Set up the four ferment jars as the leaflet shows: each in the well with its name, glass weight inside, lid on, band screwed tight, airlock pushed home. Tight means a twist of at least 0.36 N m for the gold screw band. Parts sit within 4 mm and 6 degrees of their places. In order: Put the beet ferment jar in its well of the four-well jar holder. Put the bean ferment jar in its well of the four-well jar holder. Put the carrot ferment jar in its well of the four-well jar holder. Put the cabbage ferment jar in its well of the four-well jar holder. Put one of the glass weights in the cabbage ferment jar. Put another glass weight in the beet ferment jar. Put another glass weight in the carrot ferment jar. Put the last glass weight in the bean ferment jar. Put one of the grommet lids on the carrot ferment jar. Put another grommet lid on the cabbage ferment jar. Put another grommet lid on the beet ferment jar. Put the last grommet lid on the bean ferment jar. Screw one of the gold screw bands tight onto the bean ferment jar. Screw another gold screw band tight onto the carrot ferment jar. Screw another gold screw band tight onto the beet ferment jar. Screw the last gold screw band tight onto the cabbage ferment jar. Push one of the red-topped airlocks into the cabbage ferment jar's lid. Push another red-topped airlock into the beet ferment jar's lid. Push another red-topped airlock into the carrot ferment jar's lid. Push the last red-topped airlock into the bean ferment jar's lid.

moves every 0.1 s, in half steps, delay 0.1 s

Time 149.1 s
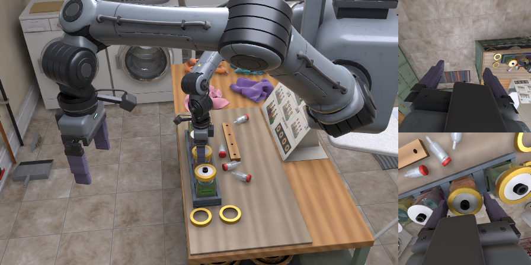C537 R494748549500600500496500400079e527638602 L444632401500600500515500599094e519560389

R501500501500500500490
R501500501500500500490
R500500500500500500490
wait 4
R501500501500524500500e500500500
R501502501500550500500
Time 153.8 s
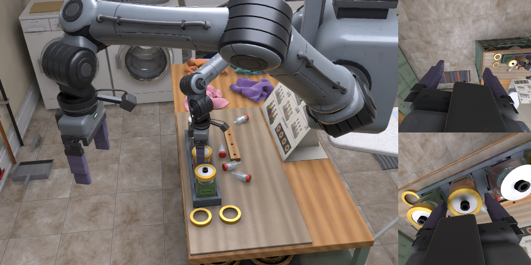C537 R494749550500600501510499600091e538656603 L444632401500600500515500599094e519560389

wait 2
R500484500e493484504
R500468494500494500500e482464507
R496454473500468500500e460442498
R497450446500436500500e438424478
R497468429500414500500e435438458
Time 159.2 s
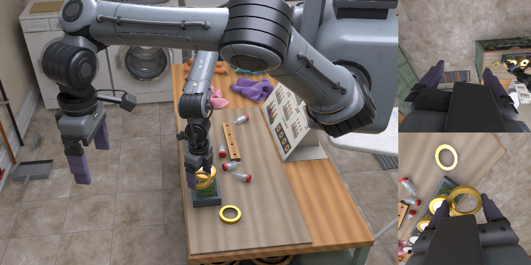C537 R492738506500600500449499414076e507631564 L444632401500600500515500599094e519560389

R498488608501402499500
R498498610500400500500e523452568
R498500610500400500500e526450562
R498498610500402500500e529454556
R498498608499400499500
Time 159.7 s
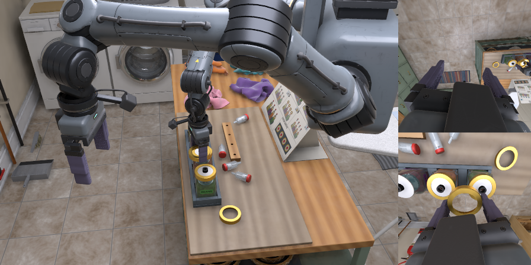C537 R492735536500600500541500409076e513616584 L444632401500600500515500599094e519560390

R498500608500400497500
R498500608501400499500
R498498608500402500500
R499500603500406500500e540490551
R499512583500424500500e537516548
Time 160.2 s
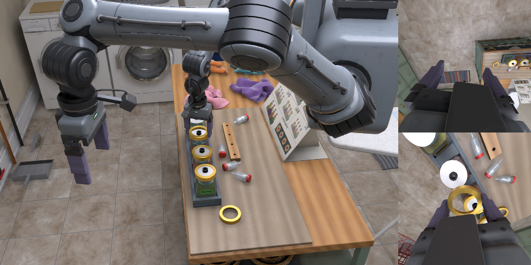C537 R491735566500600500598500480076e521606597 L444632401500600500515500599094e519560389

R499526561500444500500e526526534
R499526533500468500500e513526518
R499518510e504522507
R500512500e504516507
R501506499e504516504
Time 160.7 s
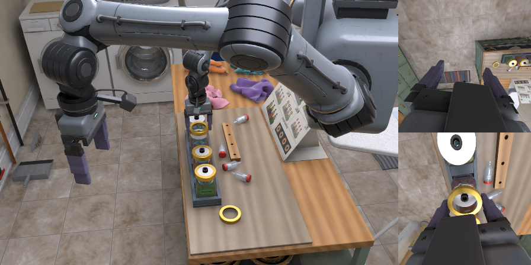C537 R491740577500600500599500516076e527611606 L444632401500600500515500599094e519560389

Re503508503 Le501502501
hold
R497498500500498500500
hold
hold
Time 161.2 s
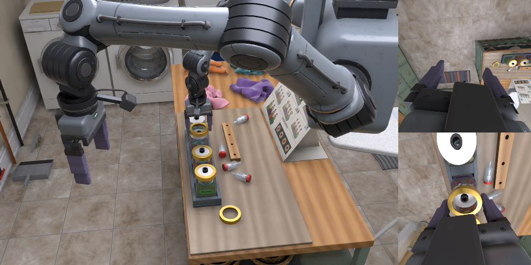C537 R491741577501600500599499516076e528613606 L444632401500600500515500599094e519560389

R499510501
R499522501e501524504
R500524500e506532506
R500520500e504526504
R500516500e506516503
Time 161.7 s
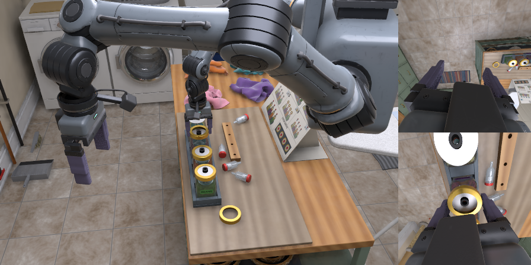C537 R491746577501600500599499516076e528619607 L444632401500600500515500599094e519561390

R500512500e503518503
R499508501e501512501
Re500504500
R500504500
hold
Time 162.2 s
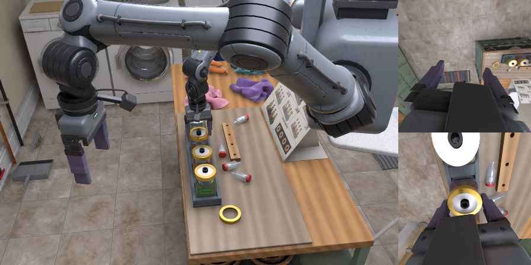C537 R491747577501600500599499516076e529621607 L444632401500600500515500599094e519560390

R500504500500504500500
R500504500500524500500e516518513
R500504500500548500500e528540522
R500504500500576500500e538556527
R500504500500598500500
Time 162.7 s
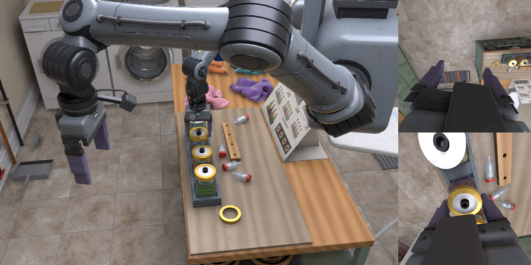C537 R491747577501600500600499490076e532625610 L444632401500600500515500599094e519560389

R500504500500606500500
R500504500500608500500
R500504500500608500500
R500504500500608500500
R501506501500610500500
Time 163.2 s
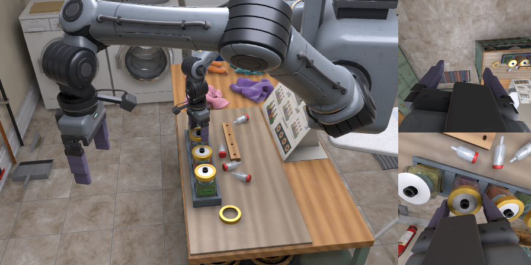C537 R491747577500600500545500411076e538634613 L444632401500600500515500599094e519560390

R501506501500608500500
R503504500500608500500
R501504499500608500500e508516500
R501504499500608500500
R503504500500608500500
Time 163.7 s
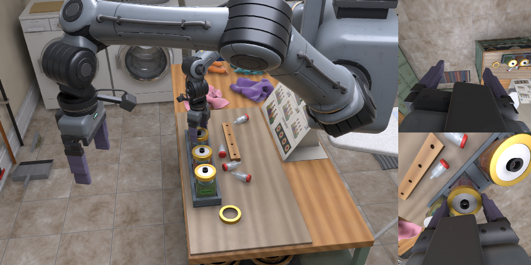C537 R491747577500600500438499422076e542640614 L444632401500600500515500599094e519560389

R503506500500610500500
R503506500500610500500
R501504499499608499500e504514499
R501504499499608499500
R501504499500608500500e501508499
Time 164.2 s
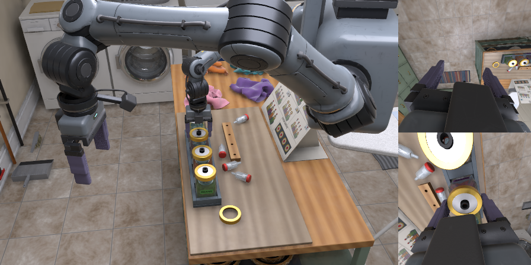C537 R491747578499600500400499504076e545644614 L444632401500600500515500599094e519560389

R501504499499608499500
R501504499499608499500
R501506499500608500500
R501506499499608499500
R501504499499608499500e506512497
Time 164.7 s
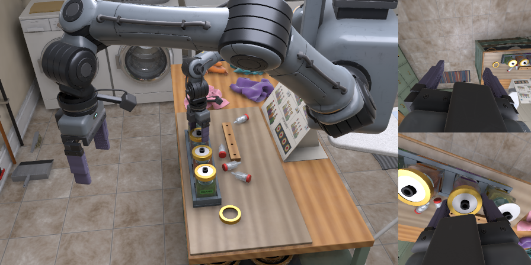C537 R491748578500600501452499588076e546648614 L444632401500600500515500599094e519560390

R501504499500608500500
R501506499499610501500
R501504499499608501500
R501504499500600500500
R501504499499562501500
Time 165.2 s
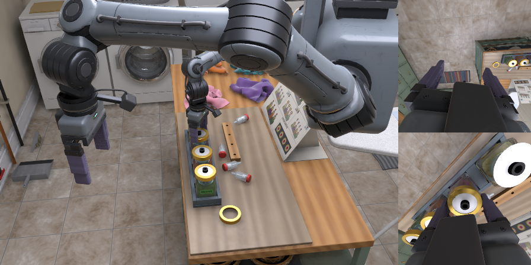C537 R491748577500600501550499587076e548652613 L444632401500600500515500599094e519560389

R501504499499522501500
hold
hold
R500500500500500500500
hold
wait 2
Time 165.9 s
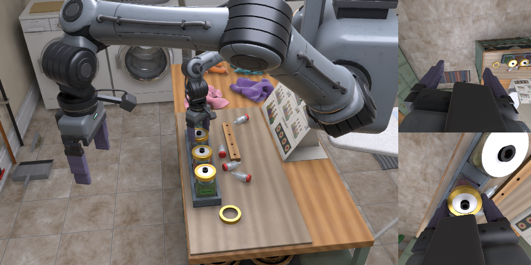C537 R491748577500600501565499576076e549653613 L444632401500600500515500599094e519560389

R500500500500500500512
hold
hold
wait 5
R501502499499470501500
R501504499499436501500
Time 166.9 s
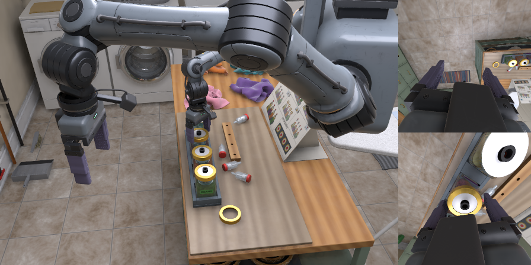C537 R491748578500600501565499576088e549653613 L444632401500600500515500599094e519560390

R500502500500414500500
R499500501500402500500
R499498501500398500500
R501498501501396499500e489480503
R500500500500396500500
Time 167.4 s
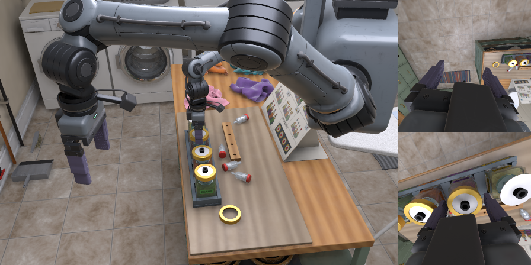C537 R491748577500600500489500599088e548651614 L444632401500600500515500599094e519560389

R500500500500396500500
R503500500501396499500
R499498499500396500500
R497500500500396500500e490482501
R501500501500396500500
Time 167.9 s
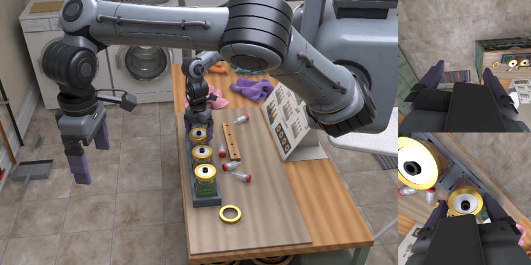C537 R491748577500600500410500543088e546647614 L444632401500600500515500599094e519560389

R500500500500396500500
R500500500500402500500
R500500500500440500500
hold
R500500500500498500500
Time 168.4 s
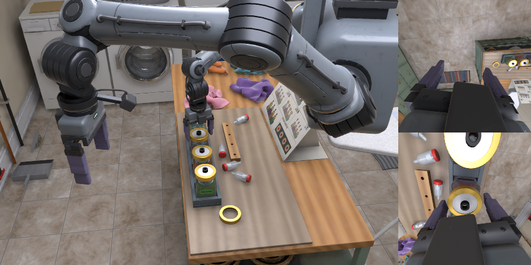C537 R491748577500600500409500459088e543643614 L444632401500600500515500599094e519560390

hold
R499500499500500500460
R500500500500500500460
R500500500500500500460
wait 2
R500500500500502500460
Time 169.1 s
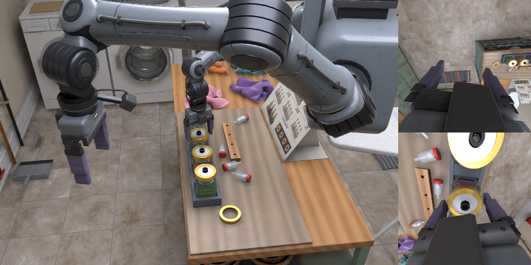C537 R491748577500600500409500458080e543643614 L444632401500600500515500599094e519560390

R500500500500500500490
R500500500500500500490
R500500500500500500490
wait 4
R500500500500524500500
R500502500500550500500e503502500
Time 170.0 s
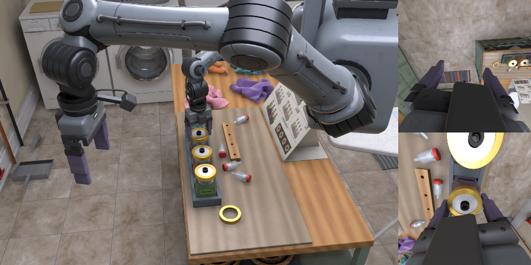C537 R491748577500600500408500461076e543643614 L444632401500600500515500599094e519560390

R501502501500572500500
R501502501500586500500
R501502501500594500500
R501502501500596500500
R501502501500596500500
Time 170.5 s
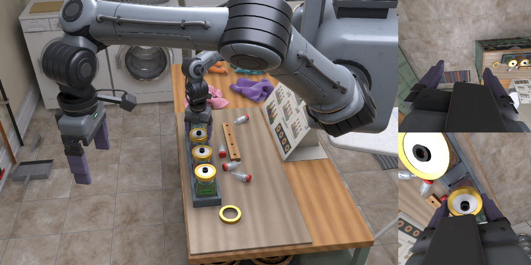C537 R491748577500600500407500536076e545646614 L444632401500600500515500599094e519560389

R503502500500596500500e506510500
R501502499500596500500
R501502499500594500500
R501502499500594500500
R501502499500590500500
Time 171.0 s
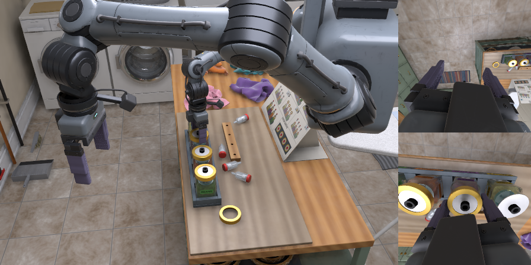C537 R491748578500600500473500596076e547650614 L444632401500600500515500599094e519560389

R501502499500564500500
R501502499499536499500
R501502499499526499500
R501502499500524500500
R501502499500522500500
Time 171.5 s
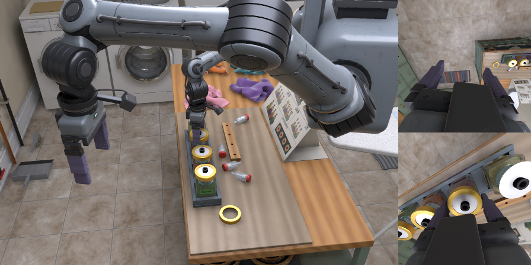C537 R491749578500600500523500597076e549653613 L444632401500600500515500599094e519560389

R501502499500522500500e499496501
R501502499500522500500
R501502499500522500500
R501502499500522500500
R500502500500522500500
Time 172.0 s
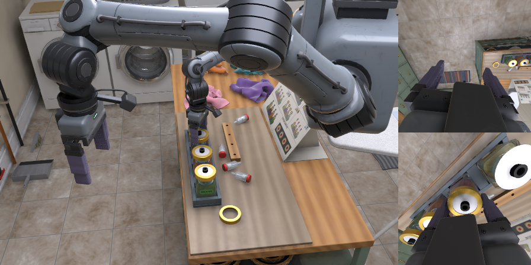C537 R491749578500600500540500592076e549652613 L444632401500600500515500599094e519560389

R501502499500524500500
R501502499500524500500
R500500500500498500500
hold
hold
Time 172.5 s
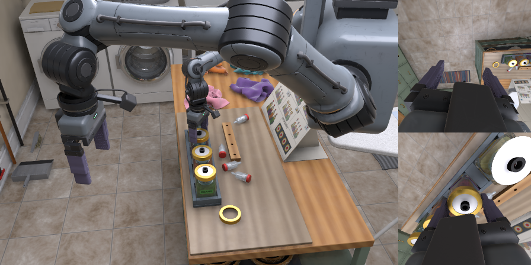C537 R491749577500600500548500588076e549653613 L444632401500600500515500599094e519560390

R500500500
hold
R500500500500500500515
hold
hold
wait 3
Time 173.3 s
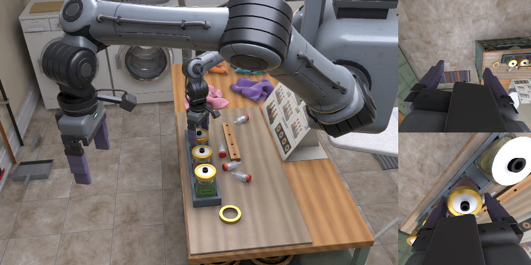C537 R491749577500600500548500588091e549653613 L444632401500600500515500599094e519560390

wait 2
R500484500
R501468496500496500500
R510454473500476500500e492474509
R519450443500452500500e475456506
R528466415500430500500e458456492
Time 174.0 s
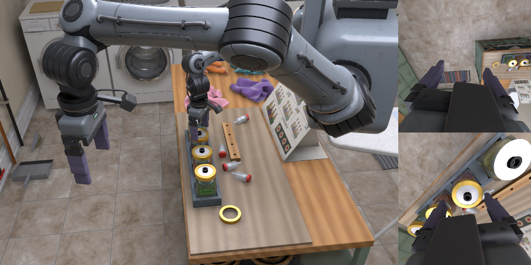C537 R492741573499600500535500594091e548650614 L444632401500600500515500599094e519560390

R534488396501414499500e443466475
R540500388501406499500e437480461
R539500387499406499500e440492452
R539498389499406499500e434490441
R539498389500406500500e433494431
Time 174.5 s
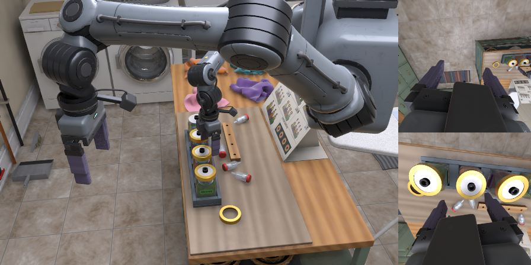C537 R503738544500600500453500588091e534642607 L444632401500600500515500599094e519560390

R537500388500406500500e434500419
R539500387499406499500e431486407
R537504388500408500500e435486397
R537514394500410500500
R535540402500418497500
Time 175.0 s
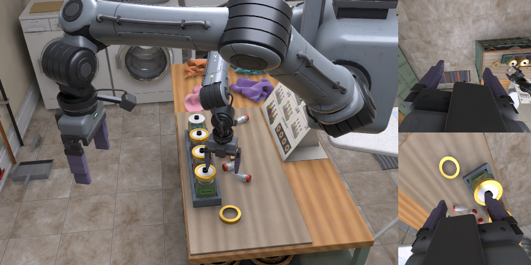C537 R513739513499600500401499516091e515639583 L444632401500600500515500599094e519560390

R528568421501432499500
R518592448500456500500
R510606476499480501500
R503596494499494501500
R500576500
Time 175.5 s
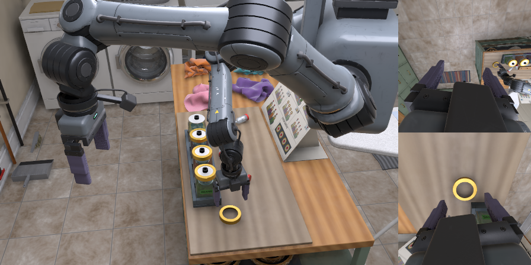C537 R519761497500600501404500471091e513652561 L444632401500600500515500599094e519560390

R500546503
R500518503
R499504501
R499502501500500500500
hold
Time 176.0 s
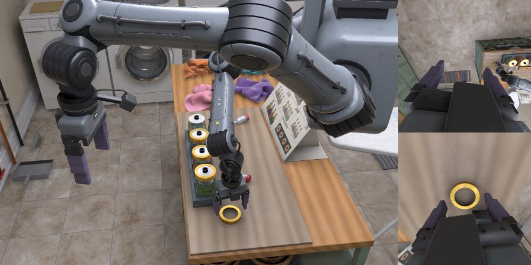C537 R519770497500600500404500471091e516659559 L444632401500600500515500599094e519560390

hold
R500510500
R500524500
R501534499
R499534499
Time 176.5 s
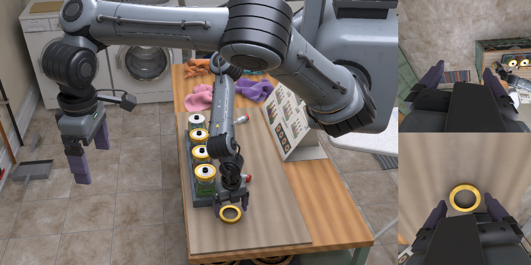C537 R519773497500600500404500471091e517660558 L444632401500600500515500599094e519560390

R500520500
R500506500
hold
hold
R500500500500500500460
R500500500500500500460
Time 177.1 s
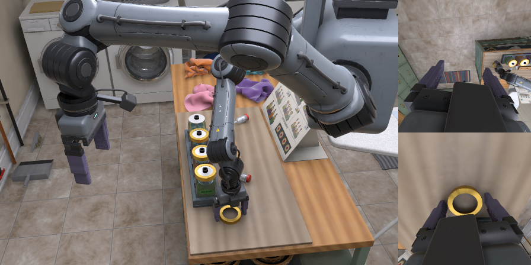C537 R519777497500600500404500471091e518663557 L444632401500600500515500599094e519560390

R500500500500500500460
R500500500500500500460
R500500500500500500460
R500500500500500500490
R500500500500500500490
R500500500500500500490
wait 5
R500458500
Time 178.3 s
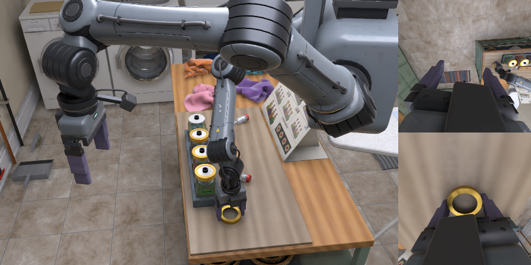C537 R519777497500600500404500471076e518663557 L444632401500600500515500599094e519560389

R500414500
R496390504500498500500e473442527
R497384509500494500500e472432529
R490388533501478499500
R484400560501460499500
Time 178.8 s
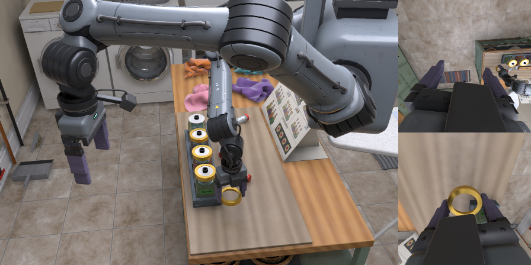C537 R518752499499600500406499467076e513651563 L444632401500600500515500599094e519560389

R475430588501440499500
R470460608501426499500
R468480618500418500500e531440597
R467490619499416499500e539446592
R466496621499416499500e543448582
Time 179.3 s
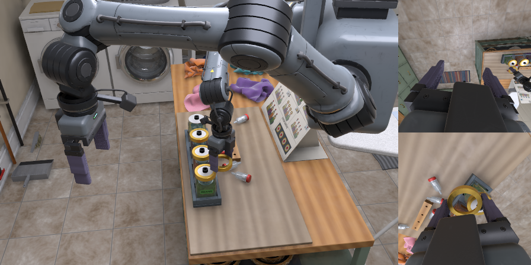C537 R511738526500600500445500416076e515631586 L444632401500600500515500599094e519560389

R466496621500416500500
R466494621500416500500
R467494619500418500500
R468496618500418500500e558488560 Le500500500
R468496615500418500500e563504556
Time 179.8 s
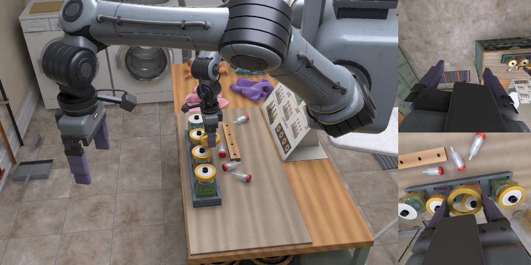C537 R501737559500600500522500402076e528619606 L444632401500600500515500599094e519560389

R468496618500418500500e560510548 Le499504501
R464494619501416501500e553508538
R467496619501416501500e544512529
R470498616500418500500e531506520
R475508596500432500500e510502507
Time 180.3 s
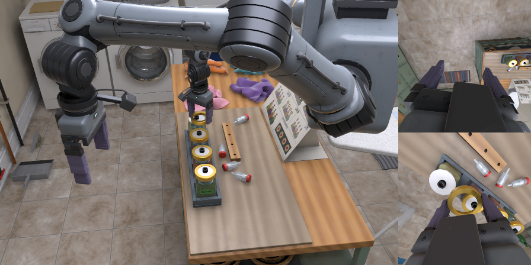C537 R492736592500600500585500447076e543621619 L444632401500600500515500599094e518560389

R478520568501450501500e494508497
R489524534503472500500e490510493
R497520509
R500512500500498500500
hold
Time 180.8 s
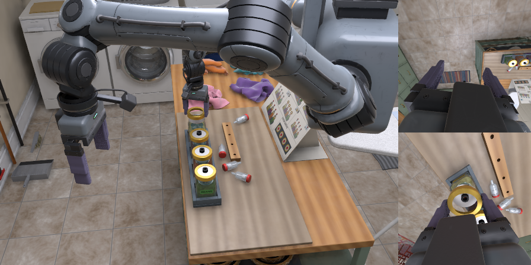C537 R488740605500600501597500477076e543623619 L444632401500600500515500599094e518560389

R500502500
hold
R500500500
hold
R500500500
R500510500
R500522500
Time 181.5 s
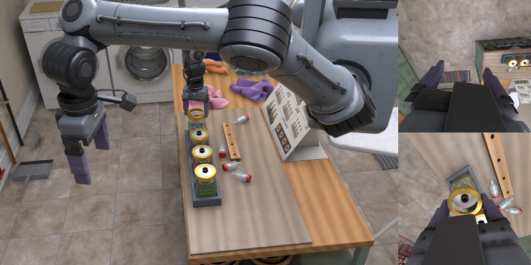C537 R488741605500600501597500477076e543623618 L444632401500600500515500599094e518560389

R500524500
R500520500
R501516501
R500512500499500501500
R500508500
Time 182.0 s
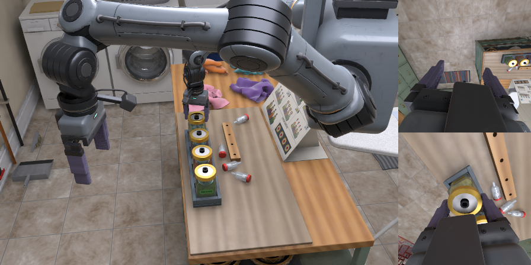C537 R488746605500600500597500477076e541626617 L444632401500600500515500599094e518560389

hold
hold
R500504500500524500500
R500504500500550500500
R500504500500576500500
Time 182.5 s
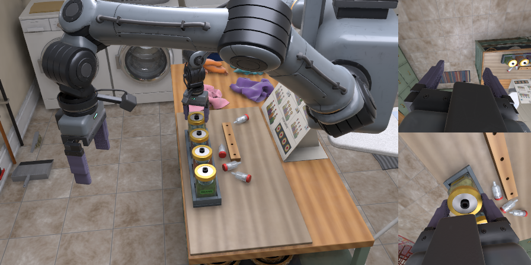C537 R488747605500600500595500470076e542627617 L444632401500600500515500599094e518560389

R500504500500598500500
R500506500500606500500
R500506500500608500500
R500504500500608500500e507516501
R500506500500608500500
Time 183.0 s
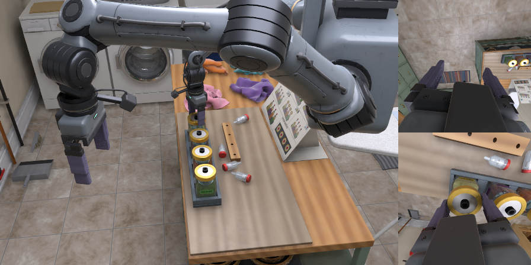C537 R488747605500600500537500407076e545632618 L444632401500600500515500599094e518560389

R500506500500610500500
R500504500500610500500
R500506500500608500500
R500506500500608500500
R500504500500608500500e501512499
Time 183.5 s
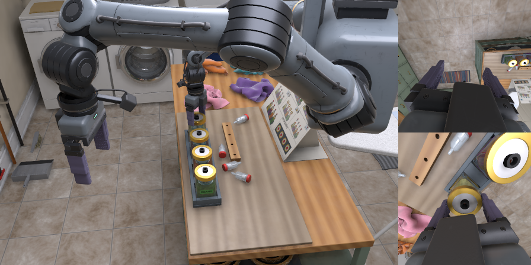C537 R488747605500600500439500421076e548637619 L444632401500600500515500599094e518560389

R500504500500608500500
R500506500500608500500
R500506500500608500500
R500504500500610500500
R500506500500608500500
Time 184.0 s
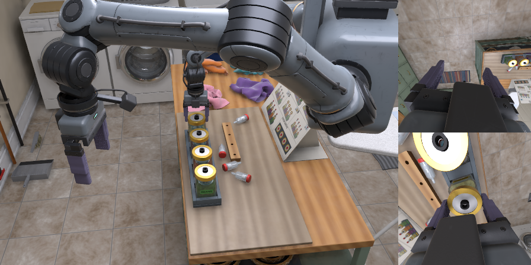C537 R488747605500600500401500512076e550641619 L444632401500600500515500599094e518561389

R500506500500608500500
R500504500500608500500e503512497
R500506500500608500500
R500506500500608500500
R500504500500610500500
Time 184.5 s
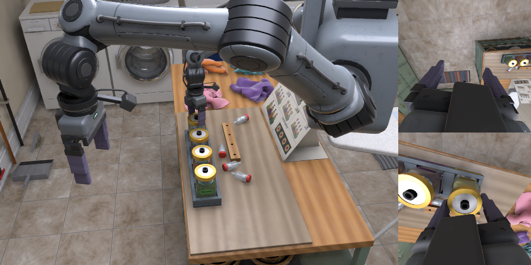C537 R488748605500600500459500591076e552645618 L444632401500600500515500599094e518560389

R500506500500610500500
R500506500500608500500
R500504500500608500500e503512497
R500506500500608500500
R500506500500600500500
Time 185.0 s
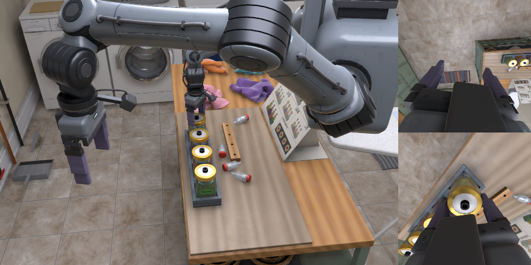C537 R488748605500600500558500581076e553649618 L444632401500600500515500599094e518561389

R500504500500562500500
R500504500500522500500
hold
hold
R500500500
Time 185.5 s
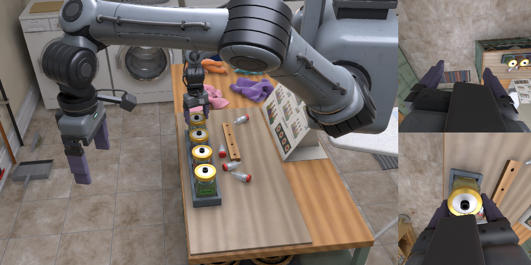C537 R488748605500600500589500545076e554651617 L444632401500600500515500599094e518561389

hold
hold
hold
R500500500500500500512
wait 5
R500502500500470500500
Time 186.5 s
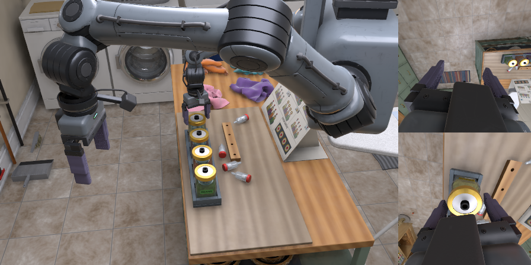C537 R488748605500600500589500545088e554651617 L444632401500600500515500599094e518561389

R500504500500436500500
R500502500500418500500
R500500500500410500500
R500498500500406500500
R500498500500404500500
